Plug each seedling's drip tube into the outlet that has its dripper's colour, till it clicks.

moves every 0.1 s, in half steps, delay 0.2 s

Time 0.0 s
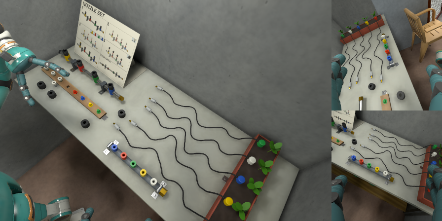C557 R485629258530559575595478479126t500425646i512574647m488574647e474633150 L415633356569553450428541444126t500575645i512426647m488426647e341669385

hold
B504500502
B514500507
B529501515
B542501522
B552502527
B558502530
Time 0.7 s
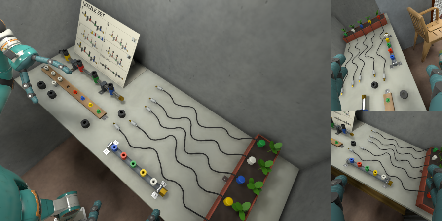C557 R495629267527558576596477483126t500425646i512574647m488574647e488633158 L420633362571553453430541441126t500575645i512426647m488426647e346669389

B560502531
B559502530
B553502527
B545502524
B534501518
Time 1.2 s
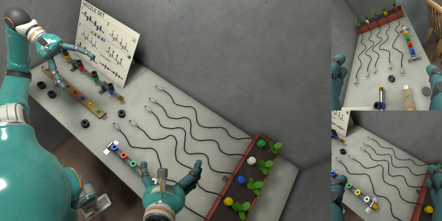C557 R519629292519559579597478493126t500425646i512574647m488574647e519633181 L435633379575553460436541435126t500575645i512426647m488426647e356669397

B520500510
hold
hold
hold
hold
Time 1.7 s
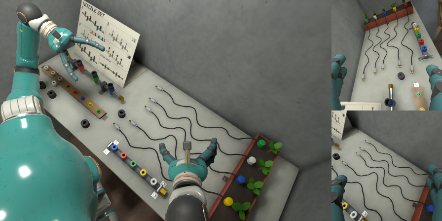C557 R529629304515559580598478498126t500425646i512574647m488574647e538633196 L441633387577553464439541432126t500575645i512426647m488426647e362669402

hold
hold
hold
hold
R500490500e497490497 L500492500e516500505
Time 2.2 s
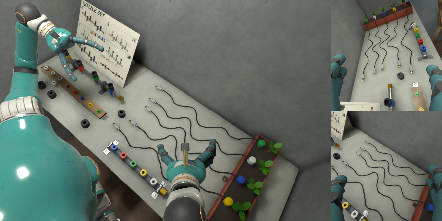C557 R528629304515559580597478498126t500425646i512574647m488574647e537633195 L440633387577553464439541432126t500575645i512426647m488426647e362669402

R498472499501500498500e492470494 L498474499501500498500e536494509
R497454497e488450490 L497456497e545480508
R497446497501500498500e485444490 L497448497501500498500e542468506
R498450499e487448494 L497450500e537464502
R502462501e488456495 L500460503e531468497
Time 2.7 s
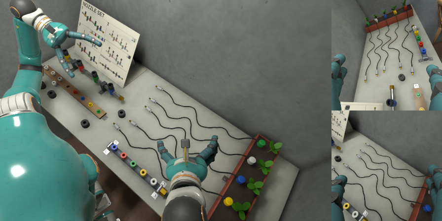C557 R527621303516558580597477498126t500425646i512574647m488574647e536627194 L440626386578552464440542432126t500575645i512426647m488426647e368667404

R505480504499500502500e490472497 L503478503e524480493
R506504502497500503500e497494500 L506500502499500504500e518498494
R504510501
hold
hold
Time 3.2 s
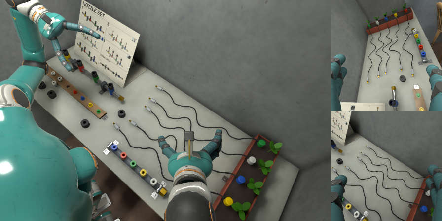C557 R528616304515559580598478498126t500425646i512574647m488574647e533618193 L440620387576553463439541432126t500575645i512426647m488426647e376661403

hold
hold
L501498498498500499500
L505498497496500499500
L512498492492502501500
L516498487487504503500
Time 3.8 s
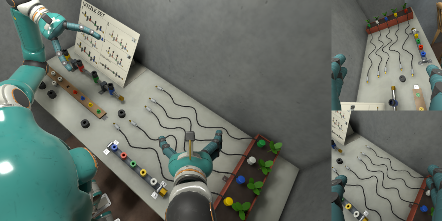C557 R528616304515559580597478498126t500425646i512574647m488574647e533618193 L440619386577552463439541432126t500575645i512426647m488426647e377661403

L521498484483504504500
L526498478479504506500
L530498473475506508500e506498502
L534496471471506507500e506498502
L538496469467506509500e507500504
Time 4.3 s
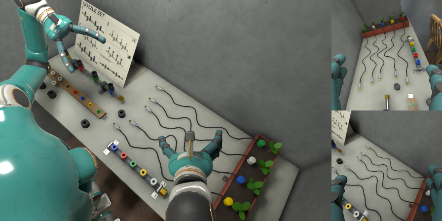C557 R528616304515559580597478498126t500425646i512574647m488574647e533618193 L445619382574550454436530429126t500575645i512426647m488426647e378661404

L542498465463506514500e512500505
L543498460458506517500e513498503
L546498460454506522500e513500503
L547500461451504525500e514500501
L551500459449504528500e514500501
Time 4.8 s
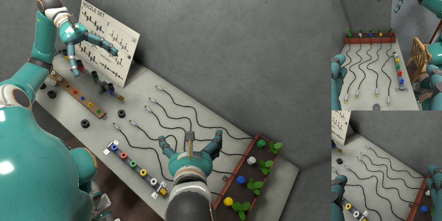C557 R528615304515559580597478498126t500425646i512574647m488574647e533618193 L457618371564538433430494429126t500575645i512426647m488426647e382660405

L554502459445502532500e514500501
L556506460443502538500e516502503
L557508462442500543500e516500503
L560510464439500546500e516498503
L562510465438500550500e517494504
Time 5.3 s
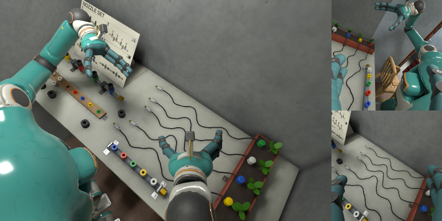C557 R528616304515559580597478498126t500425646i512574647m488574647e533618193 L470618361553520418436446446126t500575645i512426647m488426647e385659405

L562510465437498555500e518492507
L563508467437498557500e519486508
L564508470436498562500e521480509
L564504472438496566500e522472511
L567508478437496570500e525466513
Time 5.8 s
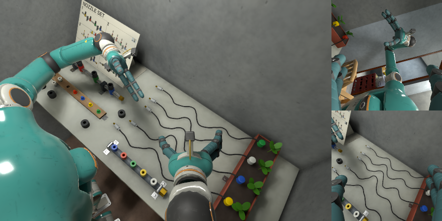C557 R528615304515559580597478498126t500425646i512574647m488574647e533618193 L489620350550492414481402498126t500575645i512426647m488426647e392656407

L568510483436494572500e524458515
L569516492438488576500e523452513
L567518500438486579500e521444515
L565520509437482580500e521434515
L559524520440476580500e515428513
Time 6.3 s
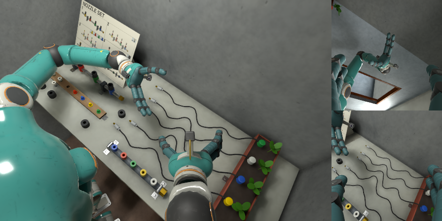C557 R528615304515559580597478498126t500425646i512574647m488574647e533618193 L506622346563482424536421549126t500575645i512426647m488426647e398648410

L548526529442472577500e510422510
L535528536446468572500
L524532543451464569500
L512532546454462563500
L499538548456460560500e491434498
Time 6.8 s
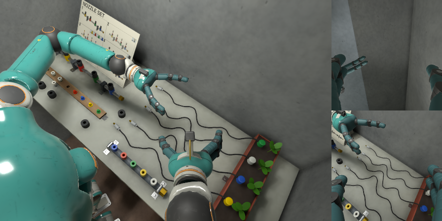C557 R528616304515559580597478498126t500425646i512574647m488574647e533618193 L521629352586499448552497586126t500575645i512426647m488426647e402629413

L488540550460460555500e488434495
L479540550462458549500e484442495
L471540548465458546500e482452493
L463538545467460543500e484458492
L460536540471462538500e482466493
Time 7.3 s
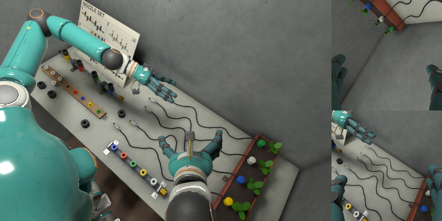C557 R528615304515558580597478498126t500425646i512574647m488574647e533618193 L520640366592532476505551586126t500575645i512426647m488426647e399613413

L459532534475464534500e485468493
L459526528479468529500e485472493
R500500500 L460526524481470526500e488480495
L464520519485476521500e488486495
Re498496499 L470516514488480518500e491486495
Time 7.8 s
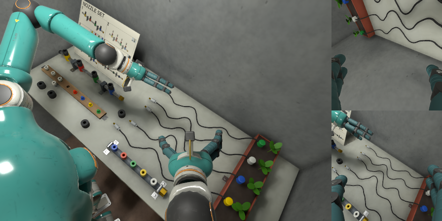C557 R528616304515559580597478498126t500425646i512574647m488574647e533618193 L509650377581558495458565563126t500575645i512426647m488426647e394604411

L477510509491484514500e491490498
L482510506494490511500e494494498
L491504505496494505500
hold
L500500500
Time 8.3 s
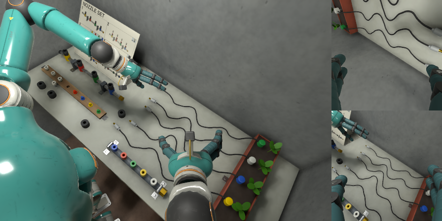C557 R528615304515558580597478498126t500425646i512574647m488574647e533617193 L501654381572570501438563547126t500575645i512426647m488426647e391600410

hold
hold
L502506501497496503500t500492500i500509500m500509500
L502512507496490505500t500488500i500512500m500512500
L505524512495482509500t500489500i500511500m500511500
L507534516491474514500t500491500i500511500m500511500
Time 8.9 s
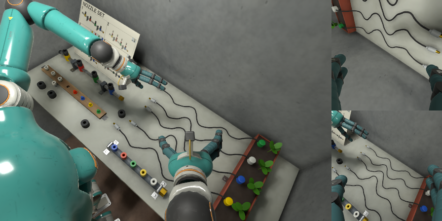C557 R528615304515558580597478498126t500425646i512574647m488574647e533618193 L501655381571571502436563544126t500573646i512428647m488428647e392600410

L508540519490470515500t500493500i500511500m500511500
L506540521490468515500t500494500i500511500m500511500
L506542521489466517500t500494500i500511500m500511500
L506540521489468517500t500494500i500511500m500511500
L508540519489468517500t500493500i500511500m500511500
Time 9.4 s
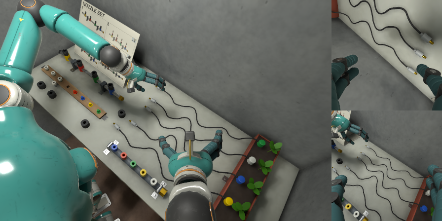C557 R528616304515559580597478498126t500425646i512574647m488574647e533618193 L502664386561579511421557522093t500558646i512447647m488447647e401603410

L508540519490468515500t500492500i500511500m500511500e545506496
L506540518490468515500t500491500i500512500m500512500
L507536516489468514500t500491500i500512500m500512500
L507538516487468515500t500491500i500512500m500512500
L507536516489468517500t500491500i500507500m500507500
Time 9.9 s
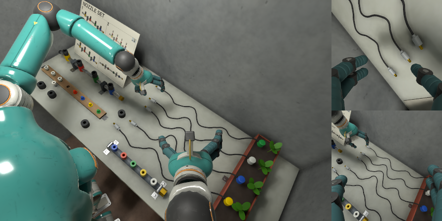C557 R528615304515559580597478498126t500425646i512574647m488574647e533617193 L504675392543588518411545491067t500547646i512463647m488463647e412605410

L506534515490468515500t500489500i500506500m500506500
L506532515490468515500t500488500i500504500m500504500
L506530515490468515500i500501500m500501500
L505530512489468517500t500492498i500508498m500508498
L505530509489468517500t500496500i500501500m500501500
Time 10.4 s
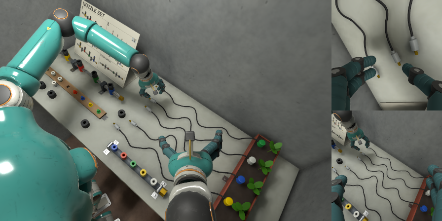C557 R528616304515559580597478498126t500425646i512574647m488574647e533617193 L505685396524595518414530460040t500532646i512475647m488475647e423610408

L505528509490468515500t500491497i500506498m500506498e537514486
L505524509490468515500t500498500i500498500m500498500e535512485
L505520507489468514500
L502520504490472512500i500497501m500497501
L502516504493476512500
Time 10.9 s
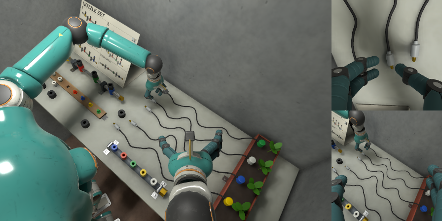C557 R528615304515559580597478498126t500425646i512574647m488574647e533617193 L506694399503599511429510430025t500522644i512480646m488480646e435615404

L502510501495482509500
L503504500496488505500
hold
L500500500
hold
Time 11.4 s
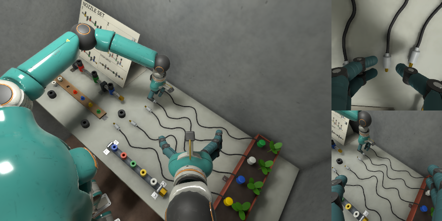C557 R528616304515559580597478498126t500425646i512574647m488574647e533617193 L507697399493600505442500419029t500523645i512477647m488477647e439618402

hold
L499514502
L499528504502498501500
L497536503
L499534502
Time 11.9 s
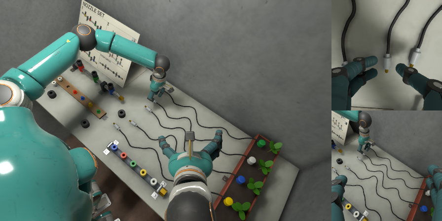C557 R528615304515558580597478498126t500425646i512574647m488574647e533617193 L506699400493600505442500419029t500523645i512477647m488477647e439619402

L500530500
L500524500t500497500i500504500m500504500
L500516500t500496500i500505500m500505500
L500508500t500496500i500505500m500505500
Lt500500501i500501500m500501500
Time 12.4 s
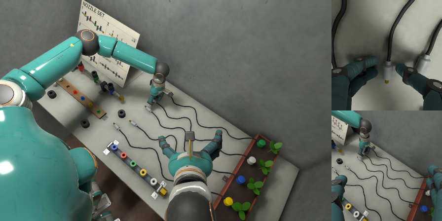C557 R528615304515559580597478498126t500425646i512574647m488574647e533617193 L506707400493600506443500418024t500521645i512480646m488480647e440624402

L498504499t500493498i500506498m500506498
L498504499499500502500t500485494i500512496m500512496
Lt500476489i500519493m500518493
Lt500475486i500520492m500522490
Lt500475486i500519492
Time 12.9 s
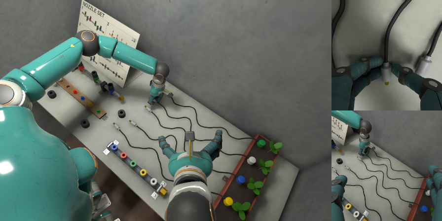C557 R528616304515559580597478498126t500425646i512574647m488574647e533617193 L506707400492600505443500418010t500514643i512487644m488485645e440624402

hold
hold
L501484498497502497500
L499468494494504495500e488478508
L499454486486506491500
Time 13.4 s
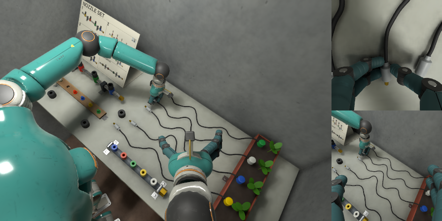C557 R528615304515559580597478498126t500425646i512574647m488574647e533617193 L506707400492600505442500418008t500513643i512488644m488486645e440624402

L499450473477510487500
L499448460472514480500
L498452449471516479500
L498458439470516480500
L500462430470516480500
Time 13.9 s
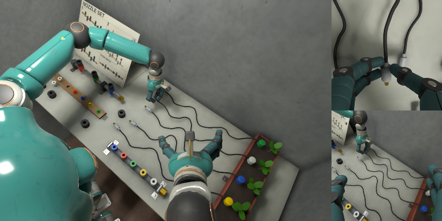C557 R528615304515558580597478498126t500425646i512574647m488574647e533618193 L506695392505599488435494425008t500513643i512488645m488486645e432619406

L501464420470516480500
L500468415470516480500e478506508
L498472411470516480500e482510506
L498476408470516480500e486518504
L499480403470516480500e492528504
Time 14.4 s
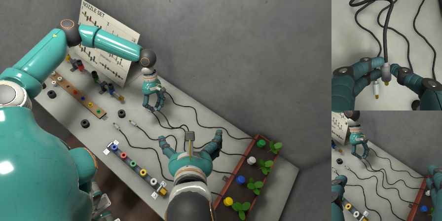C557 R528615304515558580597478498126t500425646i512574647m488574647e533617193 L506684368519588457421488440008t500513643i512488645m488486645e423620409

L500482402470516480500e499534502
L500488402468514482500e503540500
R500498500 L500488402468514479500e507544495
L500492402470516480500
L500494405470516480500
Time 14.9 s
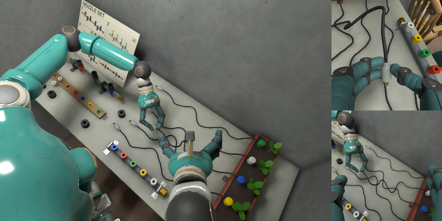C557 R528615304515559580597478498126t500425646i512574647m488574647e533618193 L506679341526568431411489456008t500513643i512488645m488486645e422630409

L501500410470516480500
L501500413470516480500
L500502418470514480500
L501506423470514480500
L502508432471516479500e516584459
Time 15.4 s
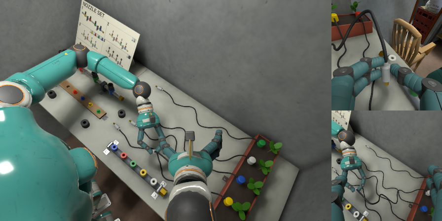C557 R528616304515559580597478498126t500425646i512574647m488574647e533618193 L506678318524544413404495471008t500513643i512488645m488486645e426644406

L503510440471516479500e514580455
L504512451471512482500
L503514461476510485500
L502512473486508489500
L501510480492506494500
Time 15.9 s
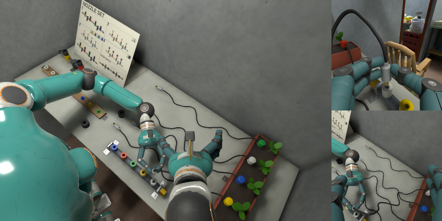C557 R528616304515559580597478498126t500425646i512574647m488574647e533618193 L507680301517515403402506484008t500513643i512488645m488486645e430667394

L502506488
L499504494498500499500
L500502500
hold
hold
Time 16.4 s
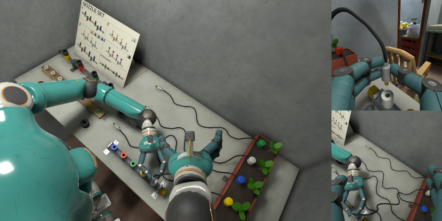C557 R528615304515559580597478498126t500425646i512574647m488574647e533618193 L507682298514509401401510487008t500513643i512488645m488486645e431673388

L500506500
L500516500503500500500
L498522499
L500524497501500498500
L501524498
L500520500
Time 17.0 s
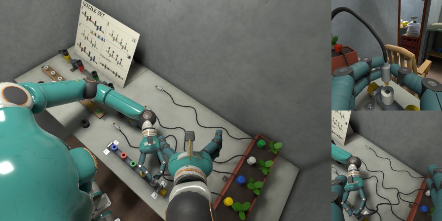C557 R528616304515559580597478498126t500425646i512574647m488574647e533618193 L507684298514510402401510487008t500513643i512488645m488486645e431674388

L500518500
L500516500
L500514500
L500518500
L500520500
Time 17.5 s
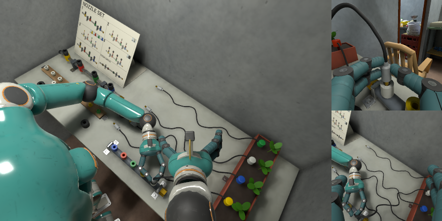C557 R528615304515559580597478498126t500425646i512574647m488574647e533618193 L507689297514510402401511487008t500513643i512488645m488486645e431677386

L502520501
L500522503
L500524503
Le502500501
hold
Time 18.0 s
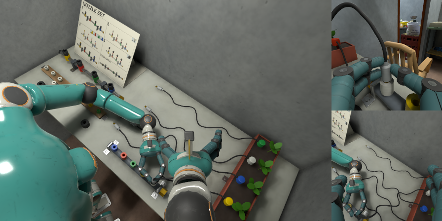C557 R528615304515559580597478498126t500425646i512574647m488574647e533618193 L507691297514509401401511487008t500513643i512488645m488486645e430678384

hold
L500510500
L500504500
L500500500
L500496500
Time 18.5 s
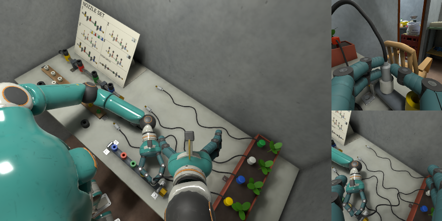C557 R528616304515559580597478498126t500425646i512574647m488574647e533618193 L507692297514509401401511487008t500513643i512488645m488486645e430678385

hold
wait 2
L500500500t500476487
Lt500483492i500512495m500515494
Lt500497499i500500499m500503499
Lt500508502i500492502m500495501
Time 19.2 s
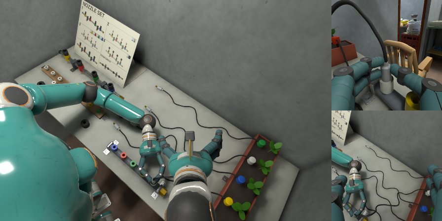C557 R528615304515558580597478498126t500425646i512574647m488574647e533618193 L507692297514510402401511487009t500513643i512488645m488485645e430677385

Lt500509502i500491502m500493501
L501502498t500510502i500491502
Lt500505502i500496501
Lt500501500m500499500
L500500503t500501500i500498500m500498500
L497496516
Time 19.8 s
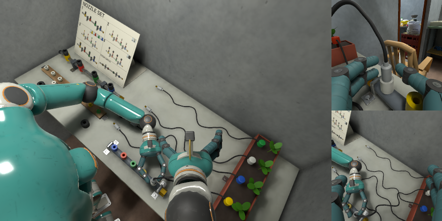C557 R528615304515559580597478498126t500425646i512574647m488574647e533618193 L507692297514510402401511487027t500523646i512479647m488479646e431678385

L496492527503498503500
L495488532514494509500
L493484531524490515500
L492484532529486518500
L491484534529484518500
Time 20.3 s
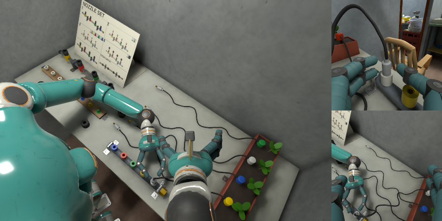C557 R528615304515558580597478498126t500425646i512574647m488574647e533618193 L506690303517518403402507484030t500524646i512477647m488477647e429674389

L489482535529484518500e499404551
L486480535530486520500e503396544
L485482540529486521500e501398534
L484482544529484521500e498400527
L482486547530484520500
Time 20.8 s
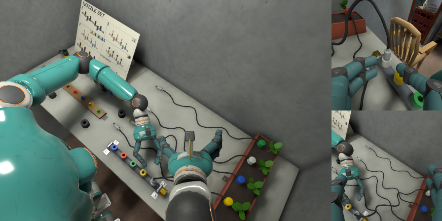C557 R528615304515558580597478498126t500425646i512574647m488574647e533618193 L503686313524547415404496471030t500524646i512477647m488477647e428651403

L481486549530486520500
L478486552530486520500
L476490555529486521500
L476494558529486521500
L476498561530484520500
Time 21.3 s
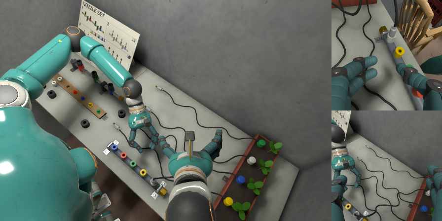C557 R528615304515558580597478498126t500425646i512574647m488574647e533618193 L498683327525572435411490455030t500524646i512477647m488477647e426626409

L473500561530484520500
L472504562532486521500e493454496
L473508561530486520500e497460495
L475512559530486520500
L476518558529486521500
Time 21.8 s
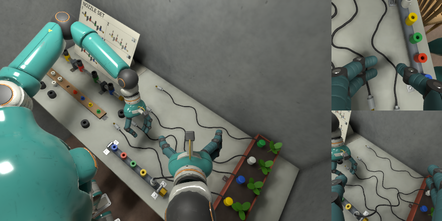C557 R528615304515558580597478498126t500425646i512574647m488574647e533618193 L491683344517591462421489439030t500524646i512477647m488477647e422612409

L478522555530484520500
L479526548530484520500
L481530539530486520500
L489532530529488518500
L493532518523488516500
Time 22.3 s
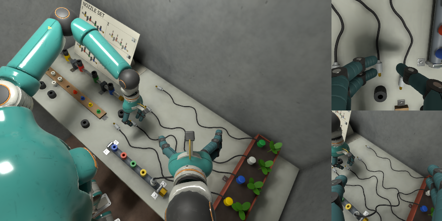C557 R528615304515559580597478498126t500425646i512574647m488574647e533618193 L484689359503599489433494426030t500524646i512477647m488477647e424607407

L497530510515492510500
L498524506509496505500e520504491
L499514502e512500495
L500504500
hold
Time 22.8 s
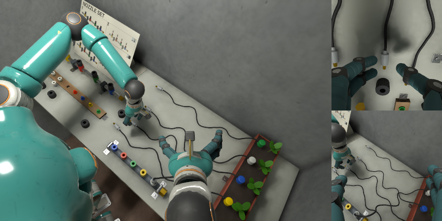C557 R528615304515558580597478498126t500425646i512574647m488574647e533617193 L483696364493600505439500421030t500524646i512477647m488477647e433609404

hold
L503514503
L507528504
L506534502
L502536501
